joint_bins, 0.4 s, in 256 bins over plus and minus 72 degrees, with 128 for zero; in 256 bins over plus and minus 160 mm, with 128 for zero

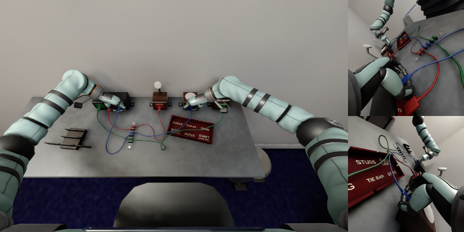R joints 54 44 -54 86 116 -60 -46, 504 -78 31, 10 18 -98, -4 98 18, 2, tips 15 28 90, 17 48 91, 5 38 52. L joints 42 49 -29 73 130 -99 -47, 498 257 30, -5 -10 -99, 4 99 -11, 5, tips 16 -26 90, 17 -49 91, 6 -38 53. Torso joints 243. Base. Head 0 50. Camera 134 0 555, 54 0 -84, 0 -100 0

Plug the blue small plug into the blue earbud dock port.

129 127 128 124 130 127 126 0 128 128 128 128 128 128 128 128 128 130 126 127 124 128 127 127 0 128 128 128 128 128 128 128 128 128 128 128 128 128 128 128
